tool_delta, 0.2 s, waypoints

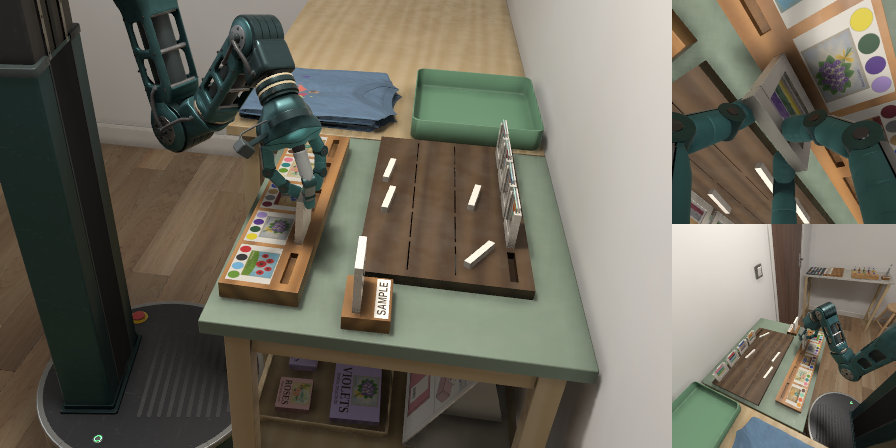R -35 541 888, 20 98 -3, -35 10 93, 28, tips 0 -30 153, 6 3 147, -27 15 153. Base. Camera 649, 2 56 83, 100 -3 0

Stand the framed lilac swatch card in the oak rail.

R503502500503497500485t500506499i482490486m507496498 B500500500
